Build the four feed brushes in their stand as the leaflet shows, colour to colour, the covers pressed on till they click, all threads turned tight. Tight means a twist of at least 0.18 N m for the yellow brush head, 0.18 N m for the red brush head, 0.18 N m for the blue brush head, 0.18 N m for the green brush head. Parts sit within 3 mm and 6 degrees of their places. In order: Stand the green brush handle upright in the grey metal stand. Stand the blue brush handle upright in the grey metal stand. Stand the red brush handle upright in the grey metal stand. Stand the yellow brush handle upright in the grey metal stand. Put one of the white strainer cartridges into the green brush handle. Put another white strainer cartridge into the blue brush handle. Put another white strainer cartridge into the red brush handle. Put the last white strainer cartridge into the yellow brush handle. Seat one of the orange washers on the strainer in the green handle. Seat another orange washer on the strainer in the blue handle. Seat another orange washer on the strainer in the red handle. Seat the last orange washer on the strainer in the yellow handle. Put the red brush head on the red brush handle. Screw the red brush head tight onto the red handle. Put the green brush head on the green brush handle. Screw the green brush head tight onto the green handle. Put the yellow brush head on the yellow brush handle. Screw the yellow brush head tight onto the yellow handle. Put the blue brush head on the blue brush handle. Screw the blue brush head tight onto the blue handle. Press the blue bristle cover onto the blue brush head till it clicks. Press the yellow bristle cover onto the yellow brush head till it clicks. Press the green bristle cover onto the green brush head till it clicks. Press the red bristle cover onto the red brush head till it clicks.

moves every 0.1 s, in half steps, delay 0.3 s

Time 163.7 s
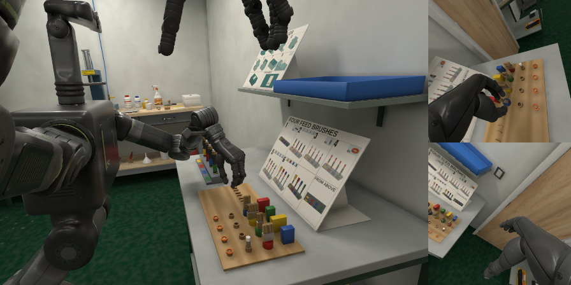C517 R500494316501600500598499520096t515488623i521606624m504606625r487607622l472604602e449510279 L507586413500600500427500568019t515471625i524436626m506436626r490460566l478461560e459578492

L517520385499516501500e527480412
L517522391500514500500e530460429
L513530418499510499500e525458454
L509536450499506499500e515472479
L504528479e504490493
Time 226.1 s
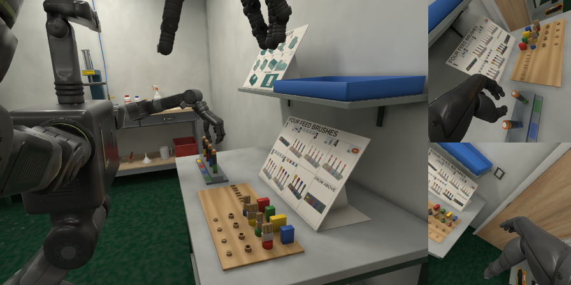C517 R500494316501600500598499520096t515488623i521606624m504606625r487607622l472604602e448510279 L497574496500600499416501554020t515471624i523436626m506436625r490460566l478461560e407541541

L528514385500522500500e589510464
L528514385499522499500e591508455
L527516387499520499500
L527516389499520499500
L527516387500522500500
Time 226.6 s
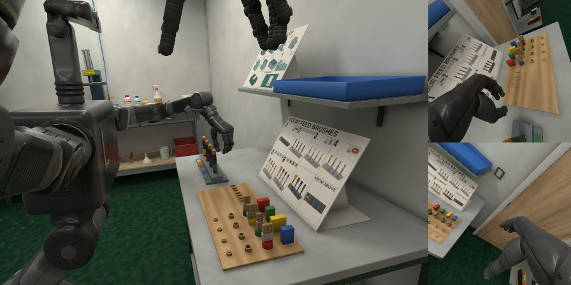C517 R500494316501600500598499520096t515488623i521606624m504606625r487607622l472604602e448510279 L504577468500600499428500569021t515471624i523435625m506436625r490460566l479461560e429544534

L528516388500522500500
L527514387500522500500
L527514389500522497500
L527514389500522497500e566504416
L527516389499522499500e560502410
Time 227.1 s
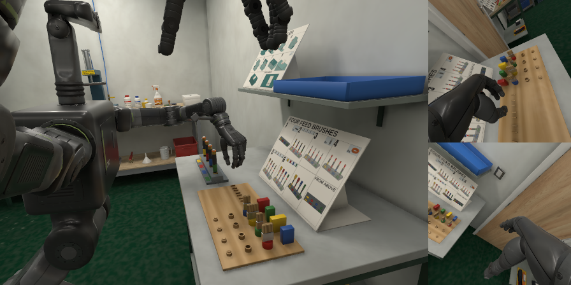C517 R500494316501600500598499520096t515488623i521606624m504606625r487607622l472604602e449510279 L511581440499600499441500581021t515471624i523435625m506436625r490460566l479461560e451548520

L526514391499520499500
L526516388500520500500
L526516388501520499500
L526514388499522499500
L527514389499522499500
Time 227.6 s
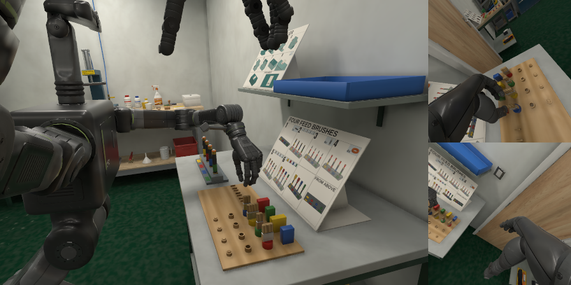C517 R500494316501600500598499520096t515488623i521606624m504606625r487607622l472604602e448510279 L519585413499600500457500590021t515471624i523435625m506436625r490460566l479461560e467549498

L526516394499520499500e524490381
L519522415500516497500e515480405
L512526442500510497500e508482432
L507518473e502492463
L501506493499502499500e500498486
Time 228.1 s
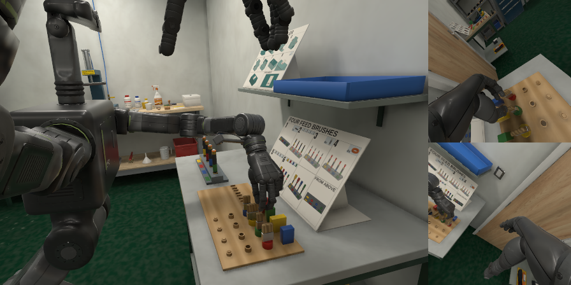C517 R500494316501600500598499520096t515488623i521606624m504606625r487607622l472604602e448510279 L526590385499600500474499597021t515471624i523435625m506436625r490460566l479461560e476550470

hold
hold
hold
hold
hold
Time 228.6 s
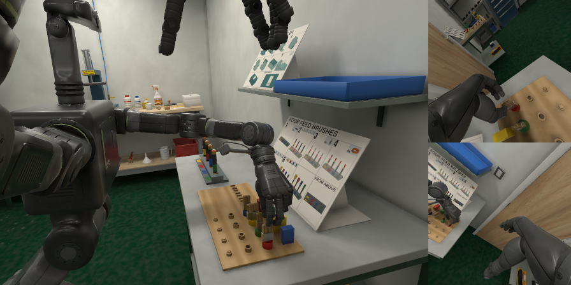C517 R500494316501600500598499520096t515488623i521606624m504606625r487607622l472604602e449510279 L528594377500600500479500598021t515471624i523435625m506436625r490460566l479461560e477548461

L497496503
hold
hold
hold
L496520501e500502500
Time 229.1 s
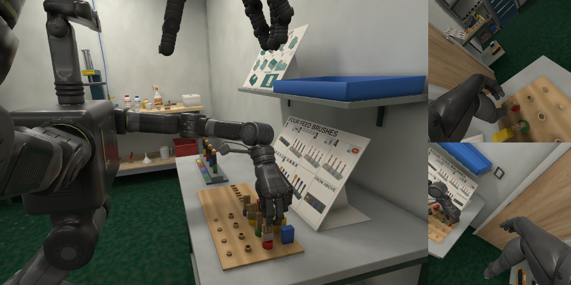C517 R500494316501600500598499520096t515488623i521606624m504606625r487607622l472604602e449510279 L528594377500600500479500598021t515471624i523435625m506435625r490460566l479461560e477548461

L494542503e500506500
L496558504e499516499
L499552504t500498501i500501501m500503500
L497542503t500496501i500503501m500505500
L497526500t500495500i500504500m500505500
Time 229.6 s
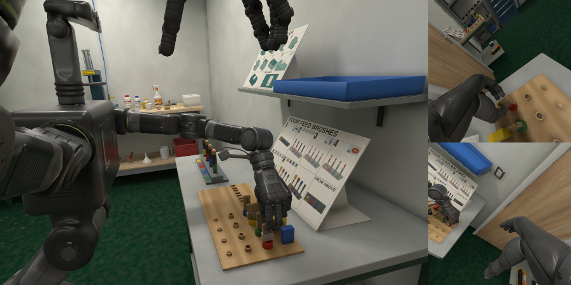C517 R500494316501600500598499520096t515488623i521606624m504606625r487607622l472604602e449510279 L528599377500600500479500598021t515471624i523435625m506435625r490460566l479461560e477548462

L497512500t500493500i500507500m500506500
Lt500493500i500506500m500506500
Lt500496500i500506500m500503500
Lt500495498i500503499m500502499
Lt501490496i499505498m500505497r500500499l500500499
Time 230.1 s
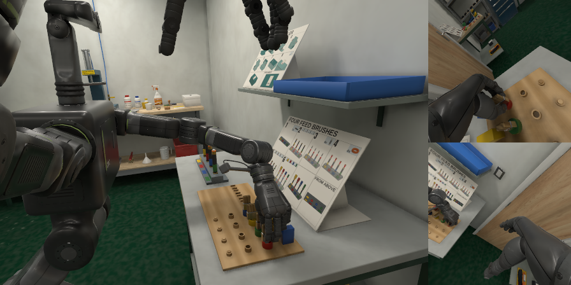C517 R500494316501600500598499520096t515488623i521606624m504606625r487607622l472604602e449510279 L528607377499600500479500598009t515465625i524441626m506442626r490460566l479461560e476553461

Lt501484494i499506497m500507496r500500497l500500497
Lt501483494i498507497m499508496l501500497
L499484501r500500497
L499460501r500500497l501499497
L499436501t502485495
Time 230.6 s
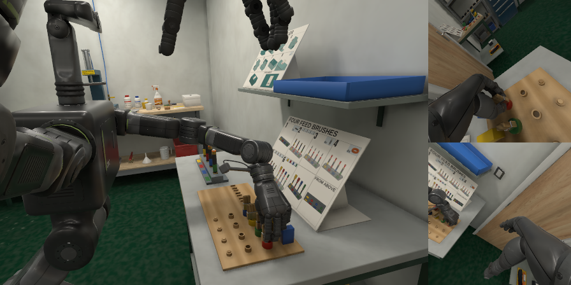C517 R500494316501600500598499520096t515488623i521606624m504606625r487607622l472604602e449510279 L528607377500600500479500598006t515464625i524443626m507443626r490460564l479461558e476553461

L496428501r500500497l500500498
L496426507500498500500r500499497l500500498
L494430514500494500500e504458516
L492438534500486500500e500456542
L482452561500476500500r500499498l500499499
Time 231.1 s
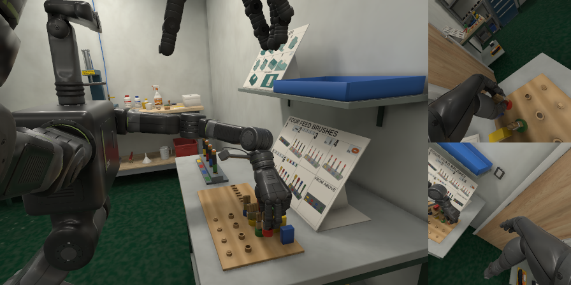C517 R500494316501600500598499520096t515488623i521606624m504606625r487607622l472604602e449510279 L528596377500600500479500598006t515464624i523442626m506443625r490460560l479460554e477548462

L475466585500466500500
L473476596500460500500
L471480601500456500500r499499499l500499499
L473482599499456501500e467468594
L473482599499456501500e460468592
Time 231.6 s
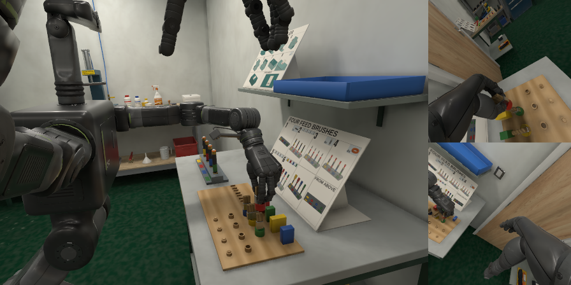C517 R500494316501600500598499520096t515488623i521606624m504606625r487607622l472604602e449510279 L524584390500600500462500592006t515464625i523442626m506443625r490458557l479459552e476539476

L473482599501458501500e457470584
L470484599501458501500e453478580
L471480601501458501500e450480574
L473482599500458500500e448482567
L474482598500458500500
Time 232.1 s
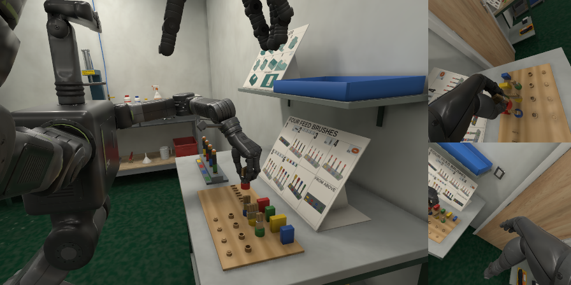C517 R500494316501600500598499520096t515488623i521606624m504606625r487607622l472604602e449510279 L518580414500600500431500573006t515464625i523442626m506443625r490458556l478458551e467532500

L473484599501458501500
L473482602501456501500
L473482602501456501500
L473482602500456500500e436492552
L473482599500458500500e434490547
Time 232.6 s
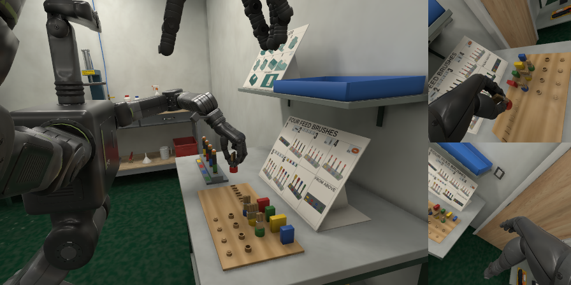C517 R500494316501600500598499520096t515488623i521606624m504606625r487607622l472604602e448510279 L511576438500600500410500544006t515464625i523442626m506443625r490458556l478458551e453528518

L474482598501458501500e437492542
L474482601501458501500e437496536
L474484601501458501500e435498535
L473484602500458500500e435500529
L473486599501458501500e437500528
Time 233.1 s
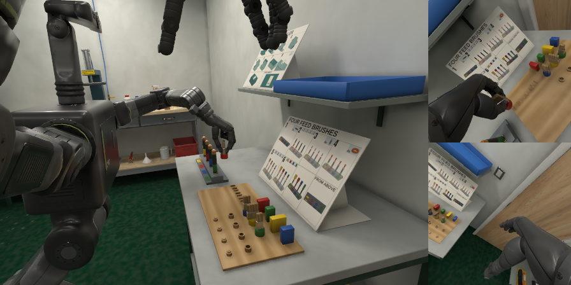C517 R500494316501600500598499520096t515488623i521606624m504606625r487607622l472604602e449510279 L505572462500600500400500508006t515464625i523442626m506443625r490458556l478458551e437526530

L474486598501458501500e441504523
L474486601501456501500t501485495r500499500e439502522
L474490601500458500500
L474488601500458500500
L474490601500458500500
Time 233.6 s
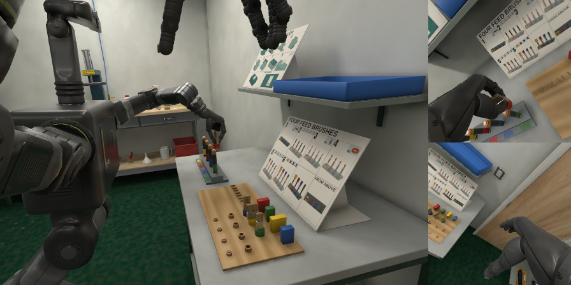C517 R500494316501600500598499520096t515488623i521606624m504606625r487607622l472604602e448510279 L498569487500600500404500472006t515464625i523442626m506443625r490458556l478458551e421527537

L474490601501456501500
L474492598501458501500
L476490599501458501500
L477492589500462500500
L481498574500468500500
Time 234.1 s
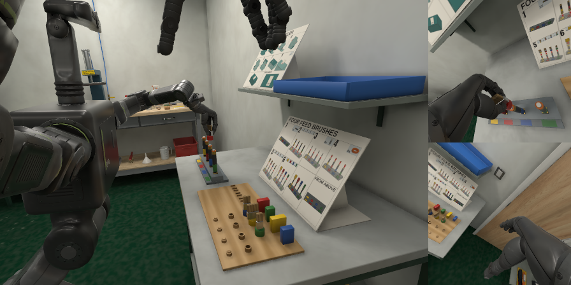C517 R500494316501600500598499520096t515488623i521606624m504606625r487607622l472604602e448510279 L491566511500600500420500440006t515464624i523442626m506443625r490457556l478458551e407529541

L486502551500478500500
hold
hold
L501498499501500501500
hold
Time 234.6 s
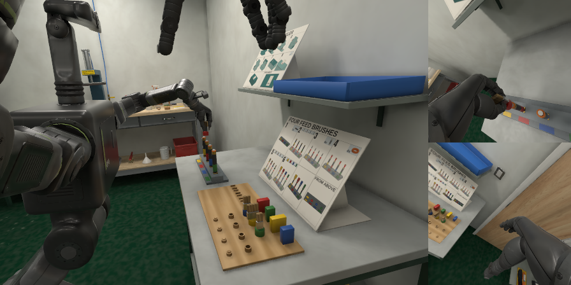C517 R500494316501600500598499520096t515488623i521606624m504606625r487607622l472604602e448510279 L486566529500600499439499421006t515464624i523442626m506443625r490457556l478458551e400531542

hold
hold
hold
L500500500
L503500500
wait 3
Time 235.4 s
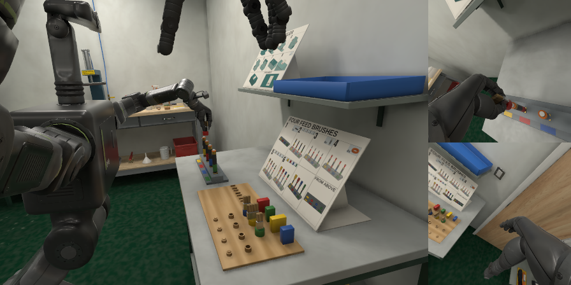C517 R500494316501600500598499520096t515488623i521606624m504606625r487607622l472604602e448510279 L486566529500600500439500421006t515464624i523442626m506443625r490457556l478458551e400531542

L496508499503500491500
L491518497505502483500
L487524499505502477500
L487524499505504477500
L490522499505504477500
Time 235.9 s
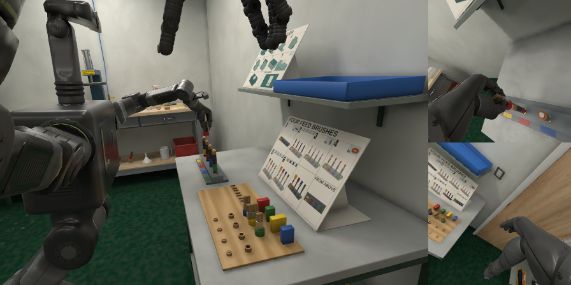C517 R500494316501600500598499520096t515488623i521606624m504606625r487607622l472604602e448510279 L486567529503600501439502421006t515464624i523442626m506443625r490457556l478458551e399531542

L491522497505504480500
L496516499
L499510499
L503504500
L507502501t500485495
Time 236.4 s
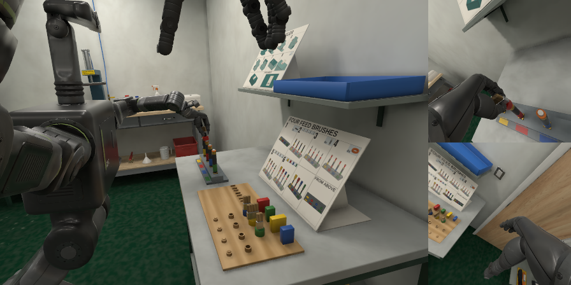C517 R500494316501600500598499520096t515488623i521606624m504606625r487607622l472604602e448510279 L484572529521598506438518423006t515464625i523442626m506443625r490457556l478458551e388535541

L511502503497500511500
L513502504496500521500
L514502503495500528500
L513504501495500528500
L508504500496500518500e533488501
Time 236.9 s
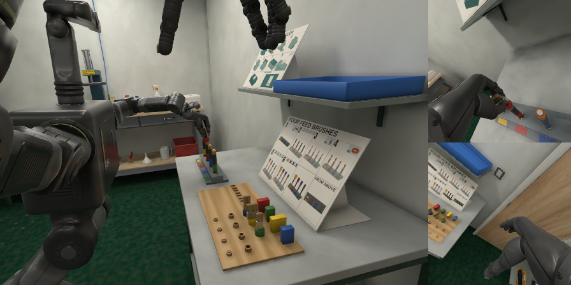C517 R500494316501600500598499520096t515488623i521606624m504606625r487607622l472604602e448510279 L485574529517598505438514423006t514464624i523443625m506443625r490457556l478458551e389535541

L503504500
L499502501500500503500
hold
L500498500500500500500
hold
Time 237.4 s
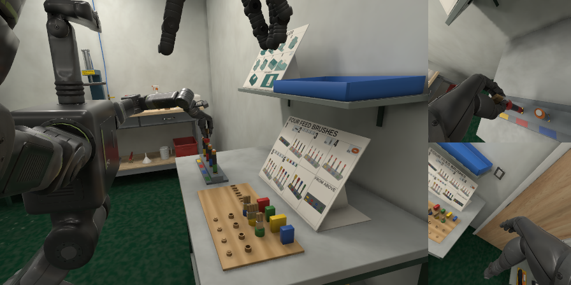C517 R500494316501600500598499520096t515488623i521606624m504606625r487607622l472604602e448510279 L487575529502600501436502423006t514464624i523443625m506443625r490457556l478458551e398532542

hold
hold
R500498500 L499500501500542500500
L499500501500584500500
L496500501500606500500
L497500500500604500500
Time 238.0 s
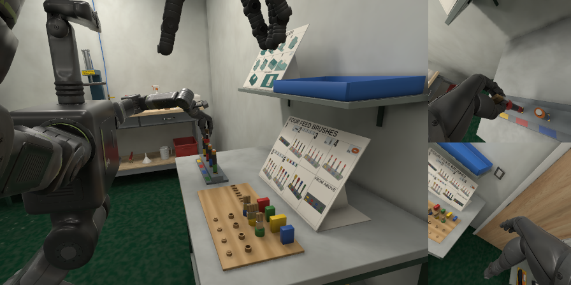C517 R500494316501600500598499520096t515488623i521606624m504606625r487607622l472604602e448510279 L487575529501600501436502423006t514464624i523443625m506443625r490457556l478458551e398533542

L500500500499602499500
L501500501499598499500
L501500501499596499500
L500500500500598500500
L500500500500602500500
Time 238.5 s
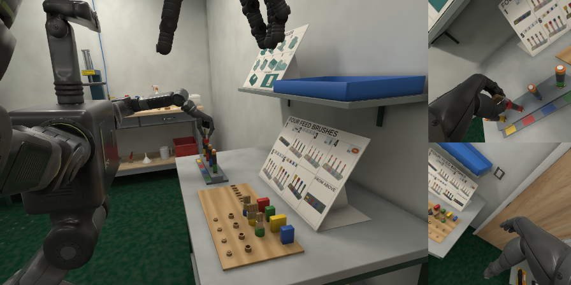C517 R500494316501600500598499520096t515488623i521606624m504606625r487607622l472604602e448510279 L486575529501600500401501489006t515464624i523442625m505443625r490457556l478458551e385535541

L500500500500606500500e569490503
L501500501499612499500
L501500501499616499500e603482495
L501500501500616500500
L501498501501614501500
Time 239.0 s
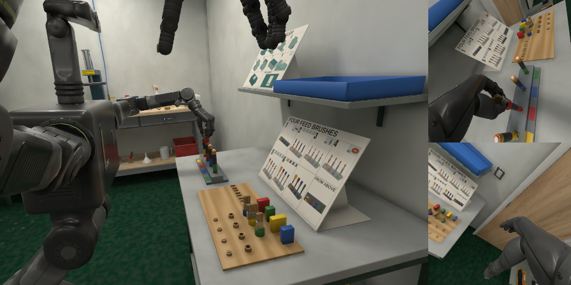C517 R500494316501600500598499520096t515488623i521606624m504606625r487607622l472604602e448510279 L486575529501600499425501566006t515464624i523442625m505443625r490457556l478458551e394534542

L500500500501612501500
L500500500501596501500
L499498501501580501500
L499500501501568501500e552482475
L500500500501568501500e549456473
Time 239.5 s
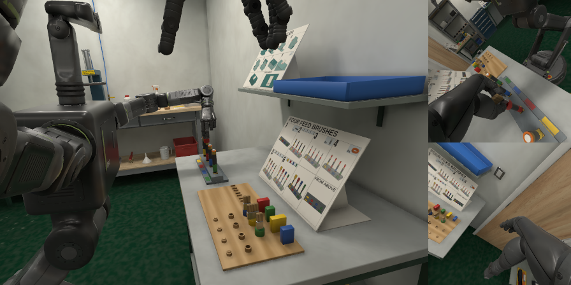C517 R500494316501600500598499520096t515488623i521606624m504606625r487607622l472604602e449510279 L486575529500600498510502599006t515464624i523442626m505443625r490457556l478458551e419531538

L500500500503570500500e545432471
L500500500503570500500e541432464
L499498501500562500500t500491497i500505498m500504498e531448471
L499498501499536501500t500498500i500501500m500501500
Lt500501500i500499500m500499500
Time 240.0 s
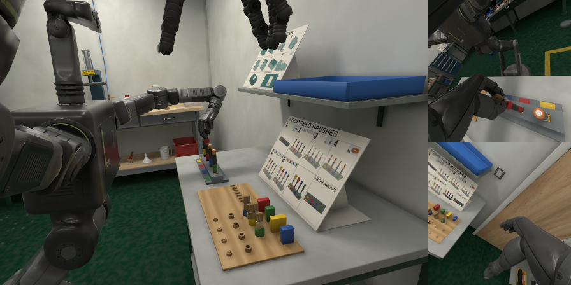C517 R500494316501600500598499520096t515488623i521606624m504606625r487607622l472604602e449510279 L486575529499600498567502575006t515464624i523442625m505443625r490457556l478458551e433524532

Lt500501500i499499500m500498500
L499500501t500502500i500498500m500498500
Lt500502500i500497500m500497500
Lt500507500i500493500m500493500r500501502l500501502
Lt500511500i500490500m500489500r500503504l501502503
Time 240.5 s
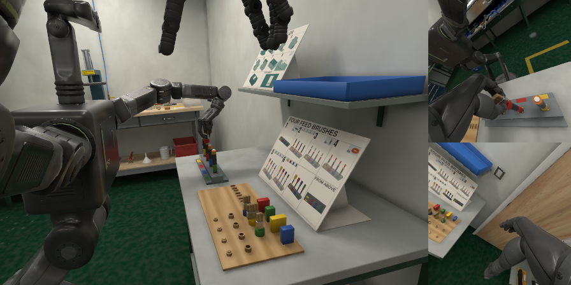C517 R500494316501600500598499520096t515488623i521606624m504606625r487607622l472604602e448510279 L486575529498600499585502553010t515466625i523441626m506442626r490457556l478458551e437518528

Lr500503504l501502505
Lt500505500m501495500r500501505
Lr500500504
Lr500499503l500500502
Lr500500502
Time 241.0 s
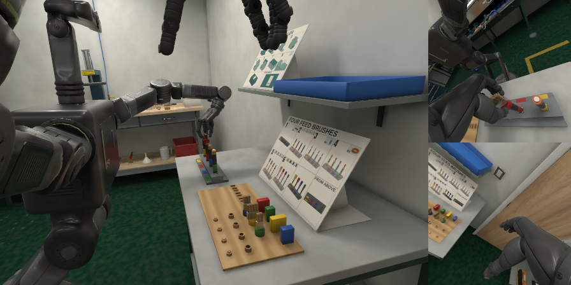C517 R500494316501600500598499520096t515488623i521606624m504606625r487607622l472604602e448510279 L486575529498600499584502554031t515476625i523430626m506431626r490460560l479460554e437518528

Lr500500502l500500502
L499502501501500499500r500500502
L500512500l500500501
L499520499
L499524499500500497500
L499520499501484496500e494502506
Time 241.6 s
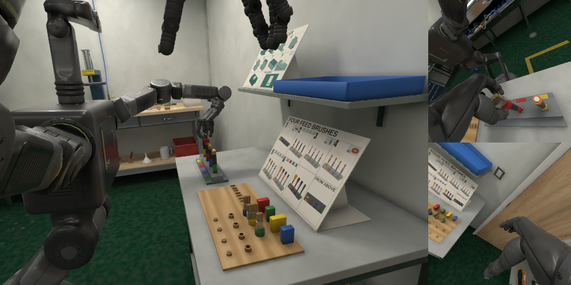C517 R500494316501600500598499520096t515488623i521606624m504606625r487607622l472604602e448510279 L486576529498600499584502553034t515478625i523429626m507429626r490460565l478461559e437518528

L500512500503444497500e478504514
L499504501501406499500e455512529
L499498501499386499500
L497498500499384499500e411528545
L497498500499384499500
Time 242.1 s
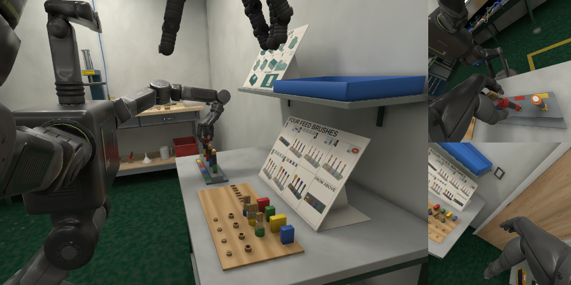C517 R500494316501600500598499520096t515488623i521606624m504606625r487607622l472604602e449510279 L487581529500600501577500564034t515478625i523429626m507429626r490460566l478461559e435519530

L497498500499382499500
L499494501499382499500
L497496500499384499500
L499496499499386499500
L500498497500388497500
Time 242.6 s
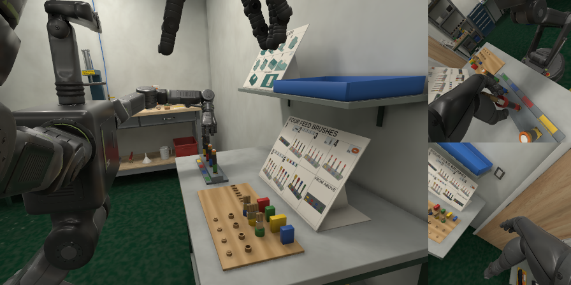C517 R500494316501600500598499520096t515488623i521606624m504606625r487607622l472604602e449510279 L487581529500600501491499600034t515478625i523429626m507429626r490460566l478461559e414525539

L501496499501394499500
L501496499501400499500
L501498499500404497500
L501498499499406499500
L501498499499406499500
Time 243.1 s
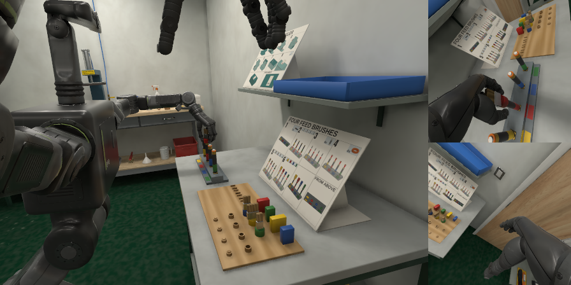C517 R500494316501600500598499520096t515488623i521606624m504606625r487607622l472604602e449510279 L486581529499600500414499550034t515478625i523429626m507429626r490460566l478461559e390532542

L501498501500404500500
L501500501500402500500
L503500500501396501500e561468501
L503500500501390501500
L503498500501384501500e603450492
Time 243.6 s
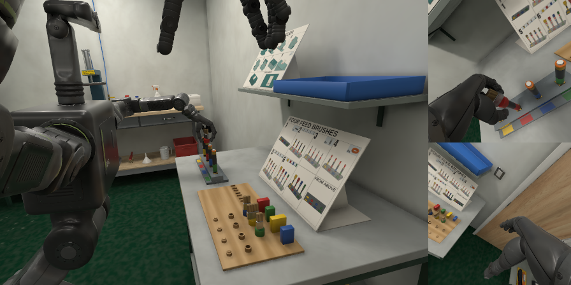C517 R500494316501600500598499520096t515488623i521606624m504606625r487607622l472604602e449510279 L486580529500600500404500473034t515478625i523429626m507429626r490460566l478461559e386535541

L501500501500382500500
L501498501501382501500e613450476
L500500500500382503500
L500498500500382503500e606468463
L500500500500382503500
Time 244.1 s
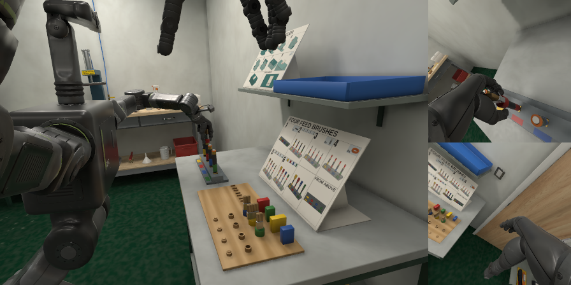C517 R500494316501600500598499520096t515488623i521606624m504606625r487607622l472604602e449510279 L486581529501600499463500407034t515478625i523429626m507429626r490460566l478461559e405526541

L500498500500382503500e579478462
L497500500499386501500t500495500i501504500m500503500e566478464
L500496500500408500500t500493500i501506500m500506500
L499498501499438501500t500493500i500507500e528492483
L499498501499468501500t500494500i500507500m500506500
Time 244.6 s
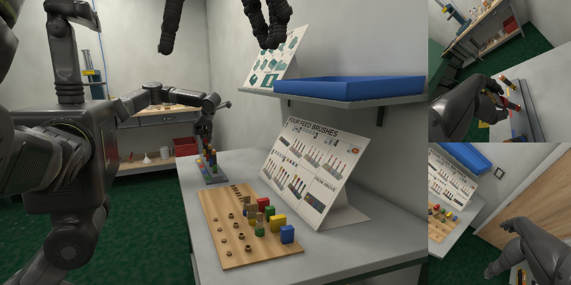C517 R500494316501600500598499520096t515488623i521606624m504606625r487607622l472604602e448510279 L487581529500600500557500418034t515478625i523429626m507429626r490460566l478461559e429519533

Lt501496499i500503499m500502499
L497500500t502490497i499504498m500504498r500500499
Lt502485495i499506498m499506497r500500497l501500497
Lt502483495i498508498m499508497
Lr500500497
